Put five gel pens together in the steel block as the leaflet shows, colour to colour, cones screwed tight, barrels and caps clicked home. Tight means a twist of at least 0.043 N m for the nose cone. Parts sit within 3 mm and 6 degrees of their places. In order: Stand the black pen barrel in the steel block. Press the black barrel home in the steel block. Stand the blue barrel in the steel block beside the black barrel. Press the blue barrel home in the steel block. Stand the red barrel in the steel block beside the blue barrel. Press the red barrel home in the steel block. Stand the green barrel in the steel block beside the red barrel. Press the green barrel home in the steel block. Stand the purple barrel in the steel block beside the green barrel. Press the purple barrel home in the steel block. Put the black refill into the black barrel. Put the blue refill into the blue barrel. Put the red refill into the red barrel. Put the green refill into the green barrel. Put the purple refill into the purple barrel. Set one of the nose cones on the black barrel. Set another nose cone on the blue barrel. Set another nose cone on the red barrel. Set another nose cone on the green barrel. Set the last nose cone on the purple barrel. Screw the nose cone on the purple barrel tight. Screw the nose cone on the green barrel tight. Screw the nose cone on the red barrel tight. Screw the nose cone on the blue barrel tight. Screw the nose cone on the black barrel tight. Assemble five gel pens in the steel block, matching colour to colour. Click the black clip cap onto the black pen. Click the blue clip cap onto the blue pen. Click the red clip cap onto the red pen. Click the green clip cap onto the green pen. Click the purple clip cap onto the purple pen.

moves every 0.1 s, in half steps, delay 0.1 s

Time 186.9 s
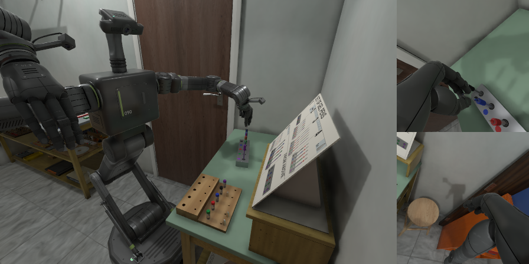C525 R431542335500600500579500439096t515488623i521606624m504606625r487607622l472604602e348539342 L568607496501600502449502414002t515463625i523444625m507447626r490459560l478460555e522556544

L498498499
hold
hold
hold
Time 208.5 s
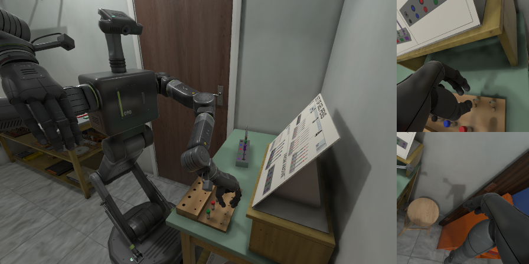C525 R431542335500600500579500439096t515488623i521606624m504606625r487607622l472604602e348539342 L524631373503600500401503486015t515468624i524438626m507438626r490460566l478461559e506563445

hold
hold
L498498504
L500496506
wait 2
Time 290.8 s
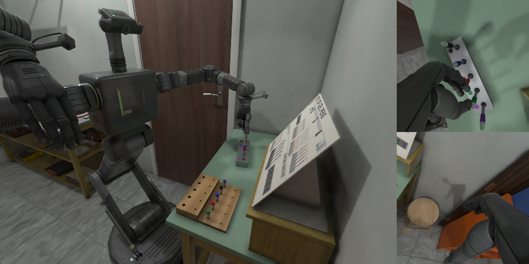C525 R431542335500600500579500439096t515488623i521606624m504606625r487607622l472604602e348539342 L565610480502576435502435424012t515467624i524440625m506440625r490460566l479461559e518542552

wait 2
L500500500500500500500
hold
Lm500499501
L500508500
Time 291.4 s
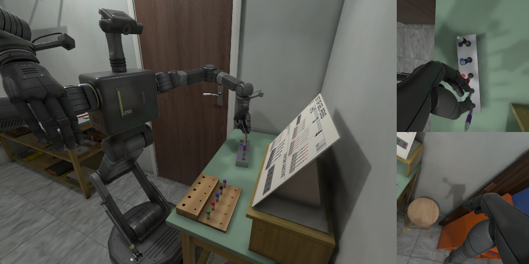C525 R431542335500600500579500439096t515488623i521606624m504606625r487607622l472604602e348539342 L566610480518576438521435427011t515467624i524440625m506441625r490460566l479461559e518541552

L500524500
L500530500500526500500
L500520500500574500500
L499510502500614500500i499498501m501496501
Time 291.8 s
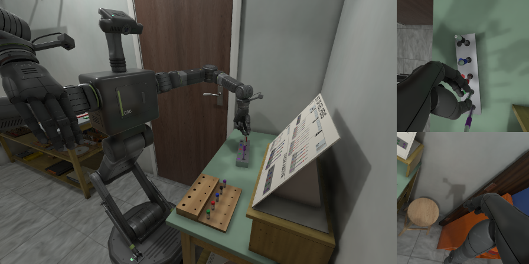C525 R430542335500600500579500439096t515488623i521606624m504606625r487607622l472604602e348539342 L566613480515576437517435426009t515467624i524442624m506443624r490460566l479461559e518542551

L497508501502628501500i499496502m501494502e511498485
L497508501502630501500m501493503e515494478
L497508503500632500500i500494502m501492503e518494471
L498508504500632500500i500493502m501492503
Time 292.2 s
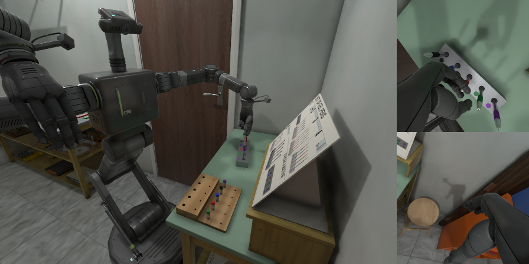C525 R430542335500600500579500439096t515488623i521606624m504606625r487607622l472604602e348539342 L564613480465576446458436436008t515467624i523444624m506444624r490460566l479461559e520542549

L498508504500632500500i500492502m502491503
L498508506502632501500i500492502m502491503
L498508506502630501500i500492502m502491504e520498463
L500510506500630500500i500492502m502491504e516496466
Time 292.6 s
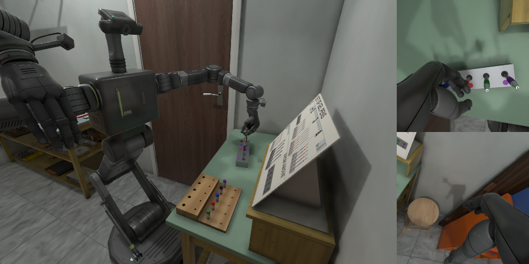C525 R430542335500600500579500439096t515488623i521606624m504606625r487607622l472604602e348539342 L562613483436577494423436494009t515467624i523442625m506442624r490460566l479461559e524542542

L500510506500632500500i500492502m502491504e515498469
L500510506501632503500i500492502m502491503e510502476
L500510504502632501500i500492502m502491503e507502483
L502510505502632501500i500491502e504502491
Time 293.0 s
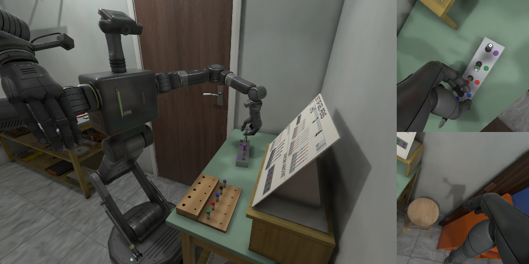C525 R430542335500600500579500439096t515488623i521606624m504606625r487607622l472604602e348539342 L563613485456577546446436555010t515467624i524441625m506441625r490460566l479461559e526541536

L502512505502632501500m502491503e500504500
L502512505501632503500e498502506
L502512505501632503500
L503510503502632501500
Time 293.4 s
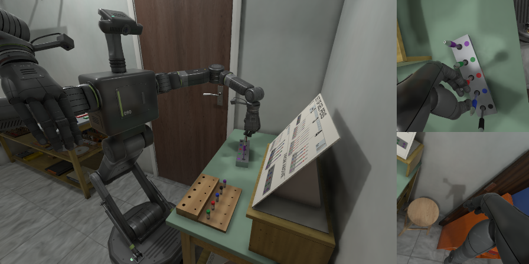C525 R430542335500600500579500439096t515488623i521606624m504606625r487607622l472604602e348539342 L566613486509577563509436577011t515467624i524441625m506440625r490460566l479461559e526541535

L503512503504630502500i500491502
L503512503504630502500e489504528
L503512503502632501500e485502533
L502502505502606501500i500491501
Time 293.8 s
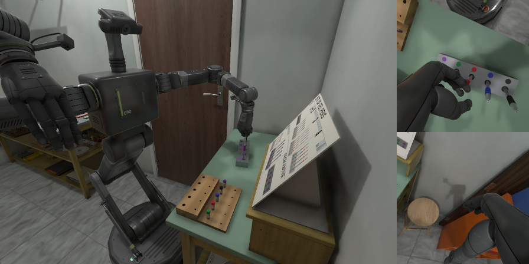C525 R430542335500600500579500439096t515488623i521606624m504606625r487607622l472604602e348539342 L568613484555577533565436541012t515467624i524440626m506439626r490460566l479461559e524541540

L502486505502558501500
L501480503502492501500
L501484503502428501500m502497500
L499492502502388501500i499501500m501501499e517490468
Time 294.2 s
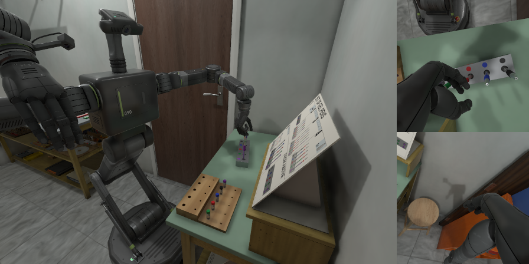C525 R431542335500600500579500439096t515488623i521606624m504606625r487607622l472604602e348539342 L569610484563577512575436515020t515467624i525432627m507432628r490460566l479461559e523541543

L497496501500374500500i499504500m500504499e516490466
L497496501500370500500i499505500m500505499
L496498500500368500500i499504499m500506498
L497500501500370500500i499504499m499505498e509496482
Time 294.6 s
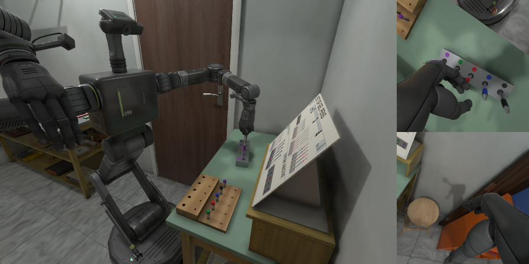C525 R431542335500600500579500439096t515488623i521606624m504606625r487607622l472604602e348539342 L567610486537577552545436562017t515467624i524435627m508435627r490460566l479461559e525540538

L497500501501370498500i500503499
L497498501501372498500
L496498500500372500500i500501500
L496498500500370500500e494500515
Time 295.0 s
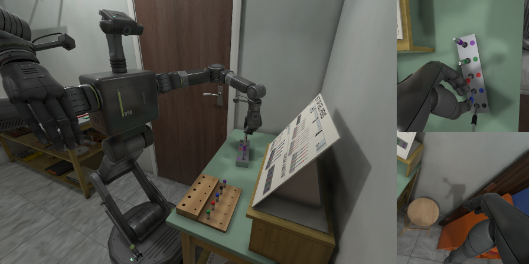C525 R431542335500600500579500439096t515488623i521606624m504606625r487607622l472604602e348539342 L565610486483576562480435574012t515467624i523440625m507440625r490460566l479461559e526540535

L496500498500370500500
L499500497500370500500i501500500
L498500499500370500500e487502531
L499498497500370500500
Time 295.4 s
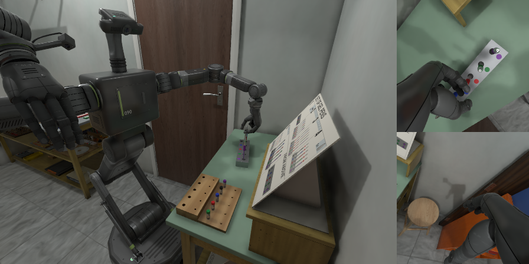C525 R431542335500600500579500439096t515488623i521606624m504606625r487607622l472604602e348539342 L562610484438576519427435523012t515467624i524440625m507440625r490460566l479461559e524541541

L499498497500370500500
Re499500502 L499500497500370500500e481502536
L502498496500370500500
L502498496500372500500
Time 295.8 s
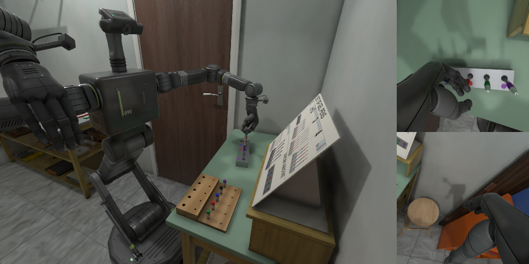C525 R431542335500600500579500439096t515488623i521606624m504606625r487607622l472604602e348539342 L562610482443576469432435465012t515467624i524440625m507440625r490460566l479461559e521541546

L502498496502370501500
L503500499499370502500e489500517
Re503504497 L504498500499368502500
L503498499500396500500
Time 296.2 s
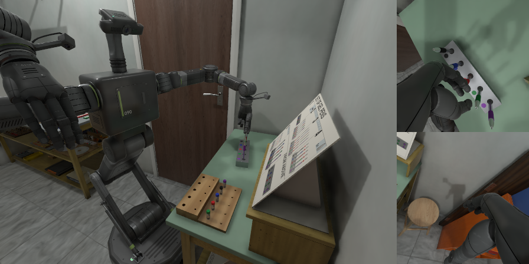C525 R431542335500600500579500439096t515488623i521606624m504606625r487607622l472604602e348539342 L565610480488576437485436425012t515467624i524440625m507440625r490460566l479461559e518542551

L500500500502444501500
L501498498500482500500
hold
hold
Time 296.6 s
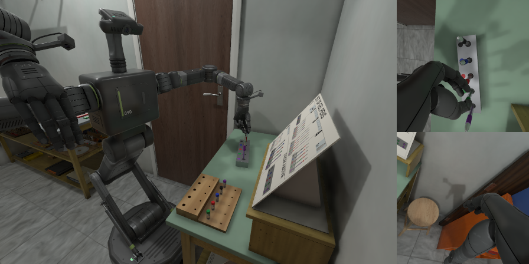C525 R431542335500600500579500439096t515488623i521606624m504606625r487607622l472604602e348539342 L566610480518576438521436426011t515467624i524440625m507440625r490460566l479461559e517542552

L500516500
L500532500500508500500
L499528502500550500500e506502496
L499514502500596500500e507498494
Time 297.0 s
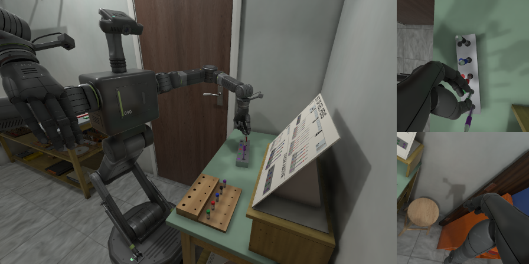C525 R430542335500600500579500439096t515488623i521606624m504606625r487607622l472604602e348539342 L566613480517576438519435426010t515467624i524441625m506442624r490460566l479461559e518543551

L499508502500624500500i500496501m500495502e507496488
L499508502502630501500m500494503e513498479
L498506504502630501500i499495501m501493503e515498474
L497506503502630501500i500494502m501492504
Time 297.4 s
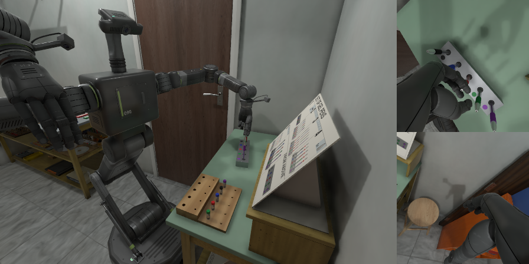C525 R430542335500600500579500439096t515488623i521606624m504606625r487607622l472604602e348539342 L564613480471576443464436432008t515467624i524443624m506444623r490460566l479461559e519542549

L497508503500632500500i500494502m501491504
L498508504500632500500i500494502m501491504e522498462
L498508506500632500500i500494501m501491503e520496463
L498508506502630501500m502491503e516500466
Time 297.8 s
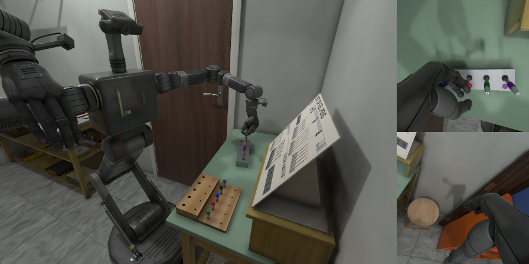C525 R430542335500600500579500439096t515488623i521606624m504606625r487607622l472604602e348539342 L562613482437577487424436485009t515467624i524442625m506442625r490460566l479461559e523541543

L500508506501630503500i500493502m502491503e516500466
L500508504501630503500m502491503e511500472
L500510504502632501500e508500480
L502510505500632500500i499493501e505502489
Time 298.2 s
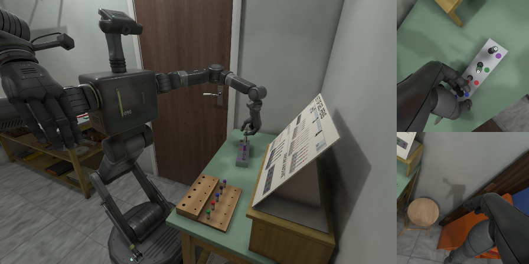C525 R430542335500600500579500439096t515488623i521606624m504606625r487607622l472604602e348539342 L563613485456577546446436555011t515467624i524441625m506441625r490460566l479461559e526541535

L502510505502632501500m502491503e502502494
L502510505501632503500e499502502
L502510505501632503500e495504511
L502510505502632501500i500492502e492504519
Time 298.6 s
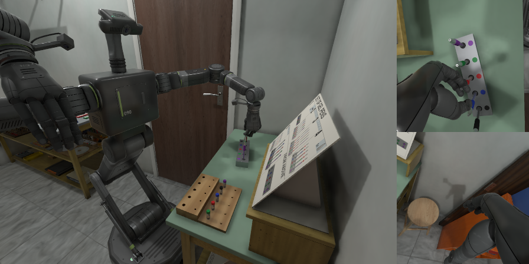C525 R430542335500600500579500439096t515488623i521606624m504606625r487607622l472604602e348539342 L565613486502577564500436577011t515467624i523441625m506440625r490460566l479461559e527540535

L503510503502630501500e491504522
L503510503504632502500e490502524
L503512503504632502500m502493502
L501508503502624501500
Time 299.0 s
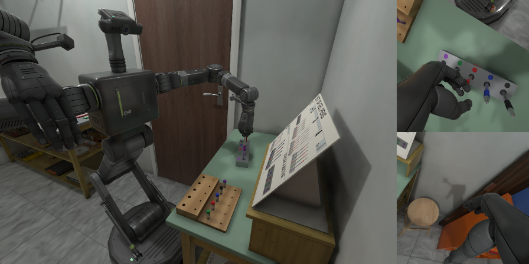C525 R430542335500600500579500439096t515488623i521606624m504606625r487607622l472604602e348539342 L568613485551577539560436548012t515467624i524440625m506439626r490460566l479461559e525541539

L501486503502582501500
L501466503502536501500
L504466502i499498501m501496501
Li500502500m500501499
